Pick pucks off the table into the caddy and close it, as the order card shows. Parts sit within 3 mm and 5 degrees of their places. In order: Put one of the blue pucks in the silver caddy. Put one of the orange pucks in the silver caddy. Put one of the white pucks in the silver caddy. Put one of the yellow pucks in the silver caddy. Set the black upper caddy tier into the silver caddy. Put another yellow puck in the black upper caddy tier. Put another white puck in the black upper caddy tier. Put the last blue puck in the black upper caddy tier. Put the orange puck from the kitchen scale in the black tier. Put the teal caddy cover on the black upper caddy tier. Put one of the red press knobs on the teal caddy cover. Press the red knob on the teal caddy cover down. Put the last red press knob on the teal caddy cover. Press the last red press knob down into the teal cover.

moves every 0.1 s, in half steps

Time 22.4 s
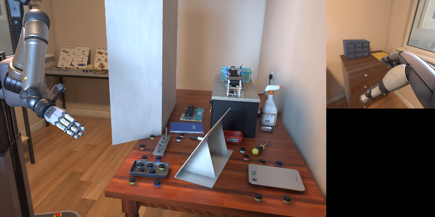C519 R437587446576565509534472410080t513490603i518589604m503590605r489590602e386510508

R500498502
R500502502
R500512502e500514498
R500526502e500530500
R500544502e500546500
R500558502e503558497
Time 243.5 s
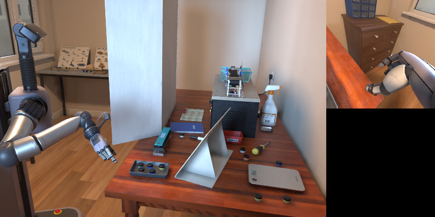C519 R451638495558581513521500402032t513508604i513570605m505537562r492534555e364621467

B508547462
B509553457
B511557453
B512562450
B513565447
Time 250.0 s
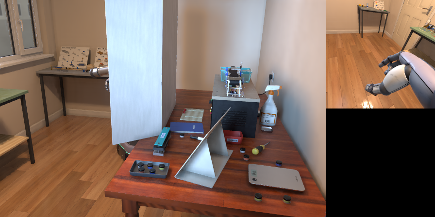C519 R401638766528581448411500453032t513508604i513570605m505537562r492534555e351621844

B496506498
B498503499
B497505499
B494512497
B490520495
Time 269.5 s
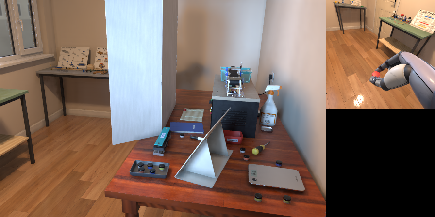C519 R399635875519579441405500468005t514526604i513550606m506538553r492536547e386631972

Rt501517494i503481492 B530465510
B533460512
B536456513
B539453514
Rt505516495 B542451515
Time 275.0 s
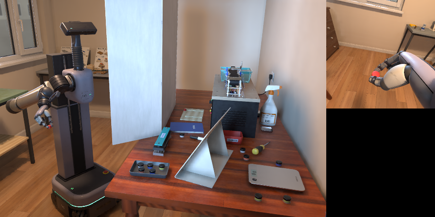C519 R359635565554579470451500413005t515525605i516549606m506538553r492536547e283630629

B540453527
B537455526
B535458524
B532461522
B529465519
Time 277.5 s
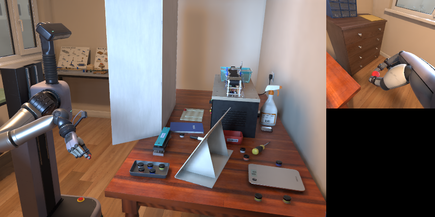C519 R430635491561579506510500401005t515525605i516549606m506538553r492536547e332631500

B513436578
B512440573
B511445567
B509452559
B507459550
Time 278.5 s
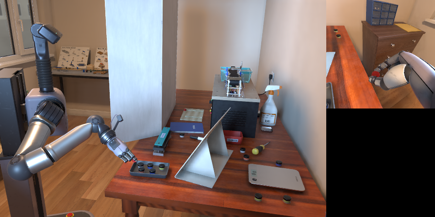C519 R472635487555579527544500410005t515525605i516549606m506538553r492536547e377630462

hold
hold
hold
hold
hold
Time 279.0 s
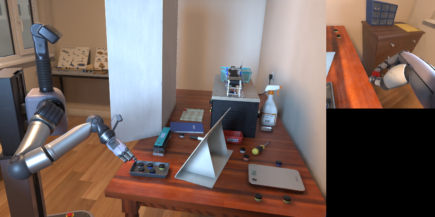C519 R472635487555579527544500410005t515525605i516549606m506538553r492536547e376631462

R508494527500488502500
R516492551499474504500t504518494
R524488576497462503500
R529486590497454505500
R532484596497450505500
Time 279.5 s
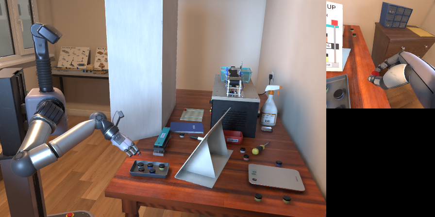C519 R475634498547580536560500420005t519525605i516549606m506538553r492536547e381627461

R533484601497448505500t500518494
R534486603497448503500
R534488605497448503500
R535488608498448501500
R536490612496450501500
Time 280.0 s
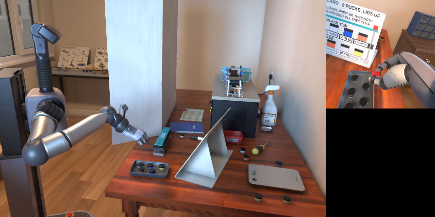C519 R481631519530583547584500446005t518525605i516549606m506538553r492536547e393615460

R537492616496450501500t499518494
R538494621498450501500
R539498627498448501500
R542500632498448500500
R542504638500450500500
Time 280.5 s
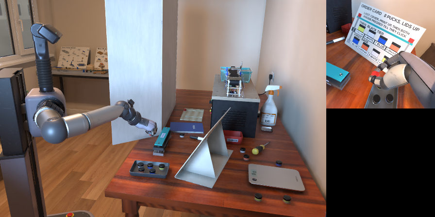C519 R488631542513584553597500477005t517526605i516549606m506538553r492536547e409597466

R545508643500452500500
R544512645502456500500
R544518645504458499500
R544522645504462499500
R543526644506464499500
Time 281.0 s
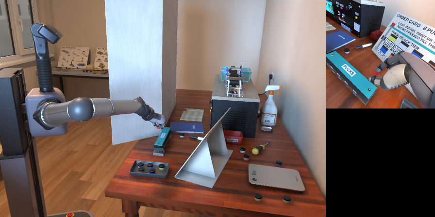C519 R497634569496584555600501505005t517526605i516549606m506538553r492536547e427584484

R543528644506468499500
R543532644508470500500
R543534644508474500500
R541538642510476500500t499517494
R539542635510478500500
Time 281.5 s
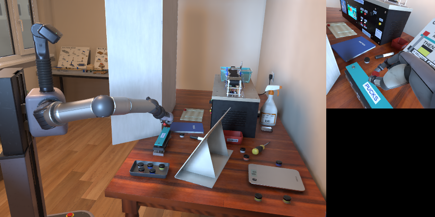C519 R504640597485581557597501524005t516526605i516549606m506538553r492536547e441588506

R534546622508480500500
R525552589506486499500
R515554555
R508540527
hold
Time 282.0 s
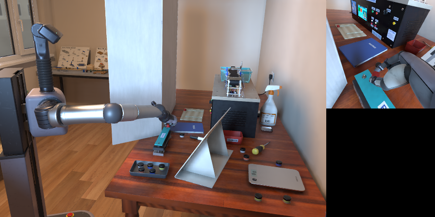C519 R509649611480579558595500532005t514526605i516549606m506538553r492536547e447601521

Rt503518494
hold
R498500501
hold
R497500505
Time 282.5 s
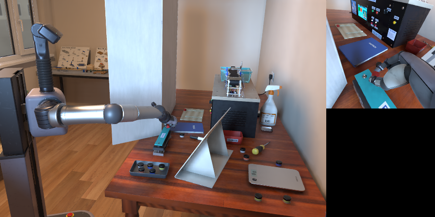C519 R509650611480579558595500532005t515526605i516549606m506538553r492536547e447601522

R490500522
R484502539
R483508543
R487512536
R492516523
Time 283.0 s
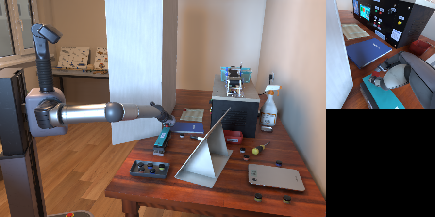C519 R507652617480579558595500532005t515525605i516549606m506538553r492536547e447601526

R495516511
R497512505
hold
hold
hold
hold
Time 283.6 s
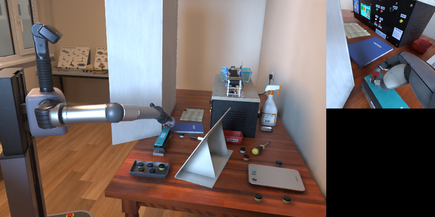C519 R506654618481579558595500532005t515526605i516549606m506538553r492536547e447602528

hold
hold
R496498501
hold
hold
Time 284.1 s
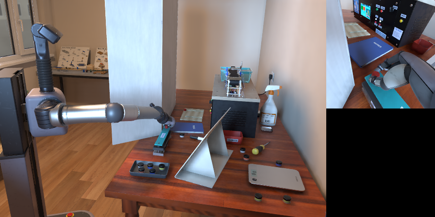C519 R506654618481579558595500532005t515526605i516549606m506538553r492536547e447602528

R496496501
hold
hold
hold
Rt501509498i500491497
Rt501500500i500499500
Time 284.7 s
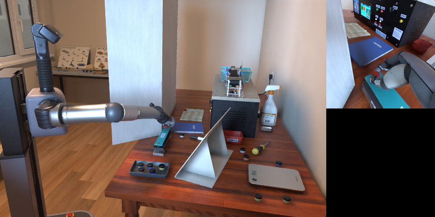C519 R506654618481579558595500532006t515526605i516550606m506538553r492536547e447602527

Rt500498500i500501500
Rt500497500i500502500
Rt500496500i500503500
Rt500495500i500507499m500499502r500499502
Rt499497500i499506499m500499506r500499504
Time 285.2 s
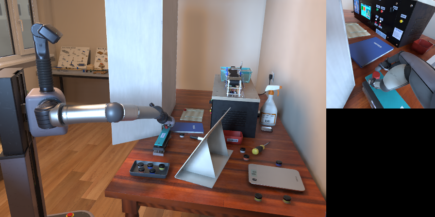C519 R506654618480579558595500532014t515520605i516556606m506537554r492535548e447602527

Ri498504500m500498506r500498505
Rt498500500m500500506r500499505
Ri498500500m500500504r500499504
R494490499
R488476497m500500502
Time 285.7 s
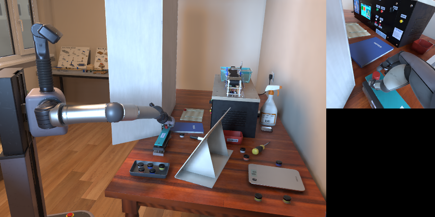C519 R506653618480579558595500532015t513520605i513558606m506536561r492533555e447602527

R481470493
R470478488
R470494488
R477504492
R487510495r500500501
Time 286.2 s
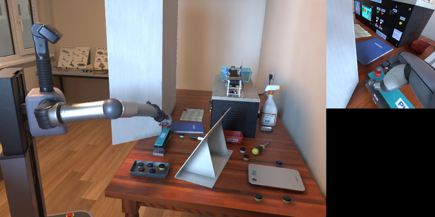C519 R502651616481579558595500532015t513520605i513558606m506536562r492533555e447597524

R494514499
R496516499
R496520501
R496522501
hold
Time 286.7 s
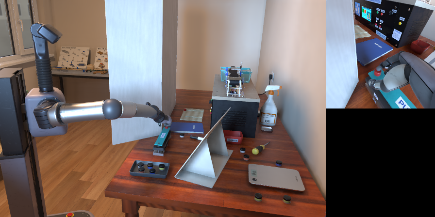C519 R501651616482578559595498532015t513520605i514558605m506536562r492533556e447597523

hold
Ri498500500
hold
hold
R495482495t500498500i497503500
R493450480495502505500
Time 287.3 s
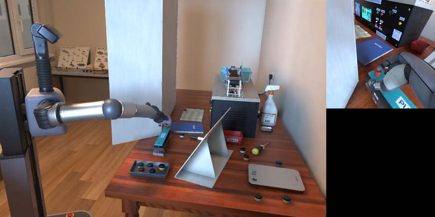C519 R501651616482579559595498532016t513519605i513560606m506536562r492533556e447597523

R485434443493508502500t500498500i497503500
R476428405494514499500i500501500e467418418
R467444374492518498500i501500500e455416398
R465454359492522498500
R464462355490524500500
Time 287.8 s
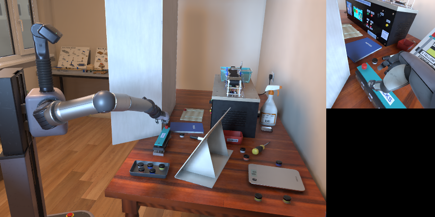C519 R498640599487581557597499523019t513518605i512562606m506536562r492533556e441583508

R464466353492526500500
R462468353492528500500
R462472353494530501500
R462474353494534501500
R462478353494538501500
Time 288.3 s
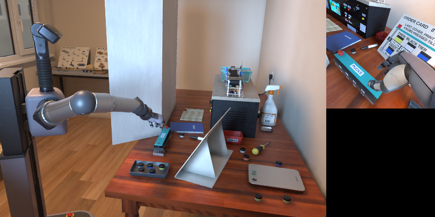C519 R492634570498584555600500504019t513518605i513562606m506536562r492533556e426579486

R462482353496542501500
R462486353498546501500
R464492355498548501500
R465496357500550502500
R465500366500552500500
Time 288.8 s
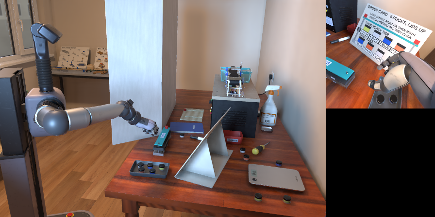C519 R486632541514584552597500475019t513518605i513562606m506536562r492533556e408593466

R466504370502552500500e422642458
R467506374502554499500e424634475
R469508375502554500500e431616489
R471508377502556499500e435602498
R472510382502554499500
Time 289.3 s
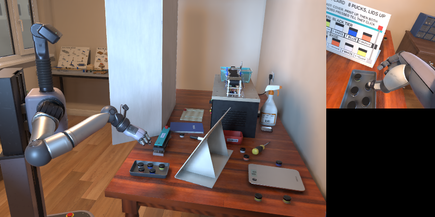C519 R481632517531583546582500443019t513518605i513562606m506536562r492533556e394618461

R473510386503554497500
R472512388501554496500
R475512395501554496500
R476512405500548498500
R484508432500536498500
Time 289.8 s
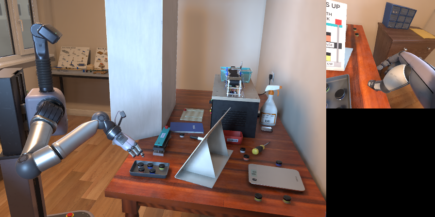C519 R476634495548581534558500419019t513518605i513562606m506536562r492533556e383630462

hold
hold
R499500496
hold
hold
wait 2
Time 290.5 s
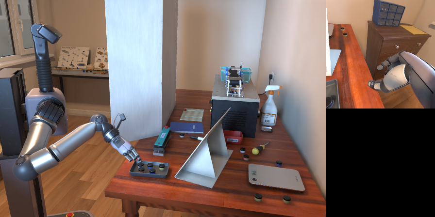C519 R475635490551581530551500414019t513518605i513562606m506536562r492533556e381632462

hold
R501500502
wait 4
B500504496
B499511489
B499520481
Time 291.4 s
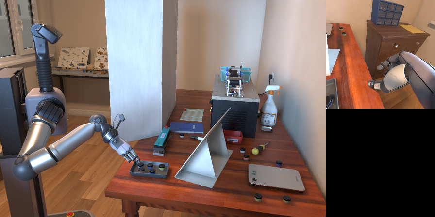C519 R473636490551581529549500413019t513518605i513562606m506536562r492533556e380631464

R499496506500500500500 B499528474
B499536467
B499543459
B499549453
B499555447
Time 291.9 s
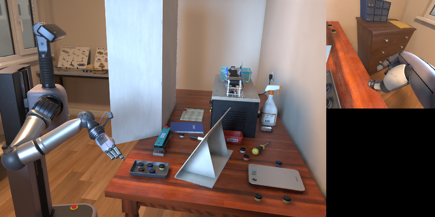C519 R457635494555581521536500407019t513518605i513562606m506536562r492533556e362631480

B499561442
B500565438
R501498504 B500568434
B500571432
B500573430
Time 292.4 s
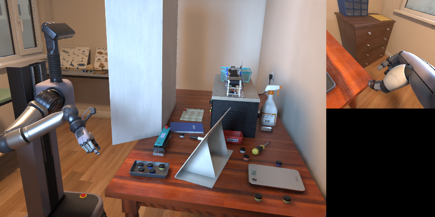C519 R431635506558581508513500401019t513518605i513562606m506536562r492533556e336631513

B500574429
B501574429
B501573430
B500571432
B499567436
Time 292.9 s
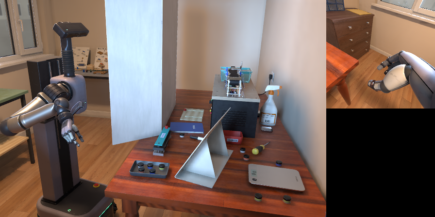C519 R408635525558581493488500401019t513518605i513562606m506536562r492533556e317631556

B499563439
B500559444
B500554449
B499547455
B499540461
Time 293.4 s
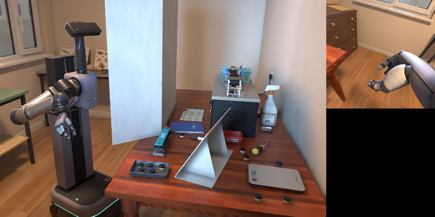C519 R394635543556581482469500405019t513518605i513562606m506536562r492533556e310631591

B499533468
B499525475
B499517483
B500509492
B499504497
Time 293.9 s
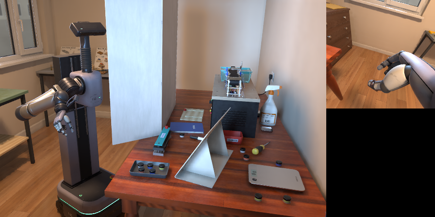C519 R389635549555581478463500407019t513518605i513562606m506536562r492533556e310631606

B496504498
B492508497
B488514494
B485519492
B481524490
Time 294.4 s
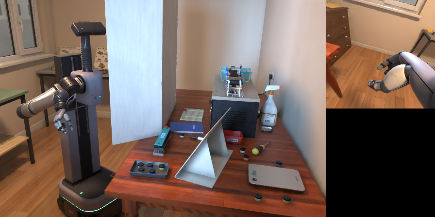C519 R386635557554581477461500408019t513518605i513562606m506536562r492533556e308631614

B478527488
B474532486
B471536484
B468540482
B466543481
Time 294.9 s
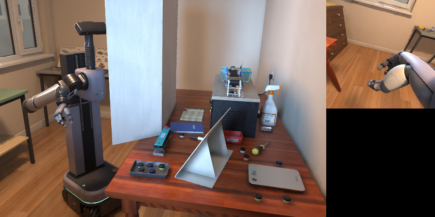C519 R378635580553581474456500410019t513518605i513562606m506536562r492533556e304631639

B464546480
B461549478
B459552477
B457554476
B456556475
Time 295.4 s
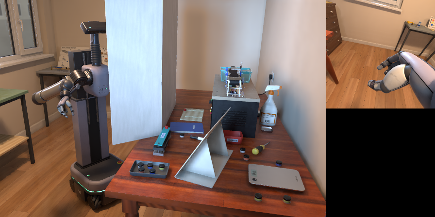C519 R369635614551581470449500414019t513518605i513562606m506536562r492533556e300631678

B454558474
B453559474
B453560474
B453560474
B453560473
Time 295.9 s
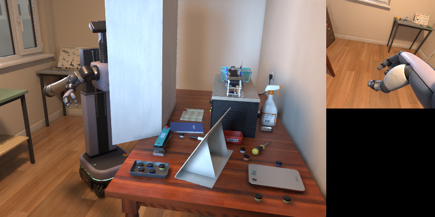C519 R362635654547581465441500419019t513518605i513562606m506536562r492533556e300631724

B453560473
B453559474
B454558475
B455556475
B457555476
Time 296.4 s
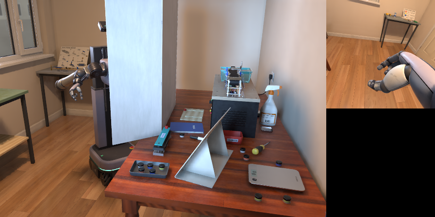C519 R359635693544581461433500425019t513518605i513562606m506536562r492533556e303631770

B458552477
B460550478
B463547479
B466544481
B468540482
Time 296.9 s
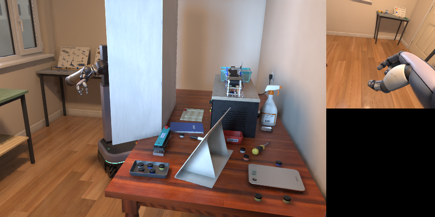C519 R360635726541581458428500431019t513518605i513562606m506536562r492533556e310631808

B470536484
B474532485
B477528487
B481524489
B484520492
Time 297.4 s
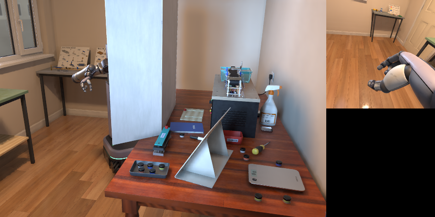C519 R361635746539581456425500434019t513518605i513562606m506536562r492533556e316631832

B488515494
B491510495
B496505497
B498503499
B497505500
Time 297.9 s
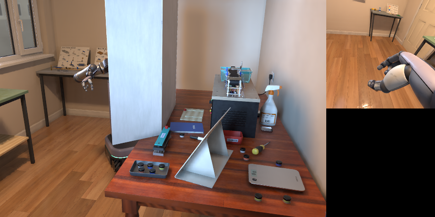C519 R361636751538581455424500435019t513518605i513562606m506536562r492533556e318631839

B494511499
B490518497
B486525496
B483531496
B480536496
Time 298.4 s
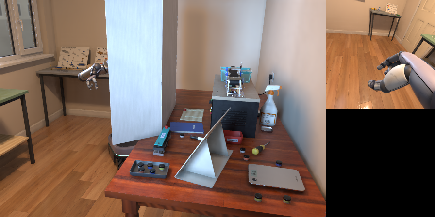C519 R368635762538581455423500436019t513518605i513562606m506536562r492533556e324631849

B477541495
B475546494
B473550493
B470554492
B468558492
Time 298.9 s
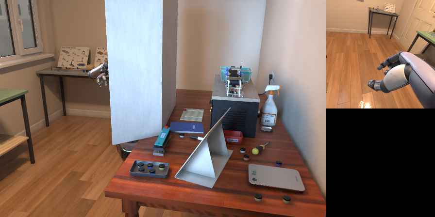C519 R383635787537581454422500438019t513518605i513562606m506536562r492533556e340631873

B467561492
B466563492
B464564491
B464565491
B464566491
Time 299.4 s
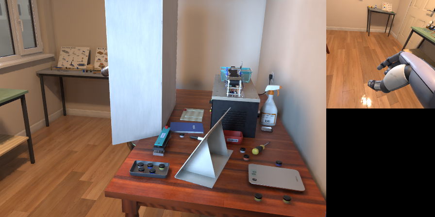C519 R403635818535581453420500440019t513518605i513562606m506536562r492533556e362631905

B464566491
B464565491
B465564491
B466562491
B467559492
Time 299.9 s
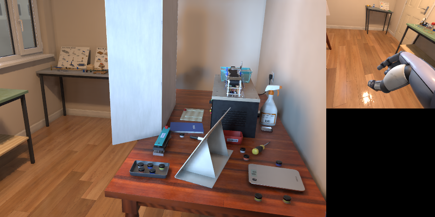C519 R424635849534581452418500443019t513518605i513562606m506536562r492533556e386631938

B469556493
B471553493
B474548493
B476543494
B479538495
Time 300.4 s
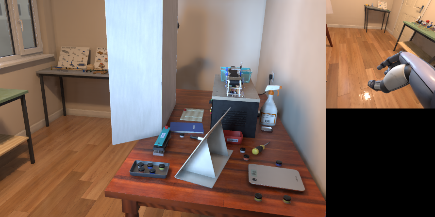C519 R440635872532581451417500445019t513518605i513562606m506536562r492533556e406631963

B482533496
B485527496
B488521497
B492515498
B495509499
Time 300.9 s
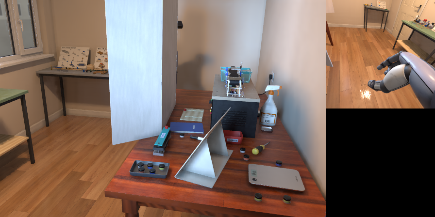C519 R448635883532581451416500446019t513518605i513562606m506536562r492533556e416631975

B500505501
B507507507
B517515516
B527525525
B536533533
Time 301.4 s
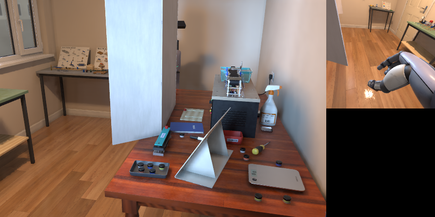C519 R465635874535581452419500441019t513518605i513562606m506536562r492533556e426631967

B541540539
B545544542
B546545543
B545543543
B541540540
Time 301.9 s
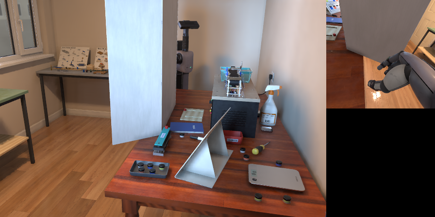C519 R516635853541581458429500430019t513518605i513562606m506536562r492533556e462631940

B535534534
B528526526
B519517518
B508508508
hold
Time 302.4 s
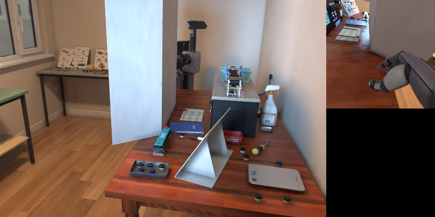C519 R540636846544581461434500425019t513518605i513562606m506536562r492533556e483631927

hold
hold
hold
hold
hold
